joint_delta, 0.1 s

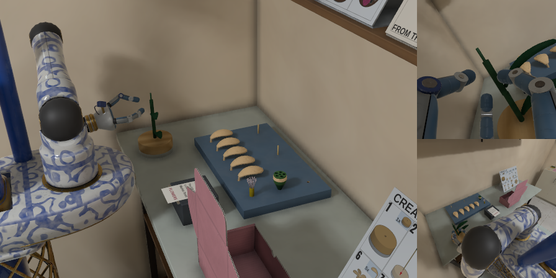R joints -88 64 0 118 -92 98 -27, 322 346 169, 99 0 14, 12 -48 -87, 35, tips 0 -25 146, 21 13 146, -22 13 146. Torso joints 583. Base. Camera 23 -1288 958, 27 83 -49, 94 -34 -4

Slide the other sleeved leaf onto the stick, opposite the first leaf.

R494453532525526480548501t500500500i500500500m500500500 B500500500
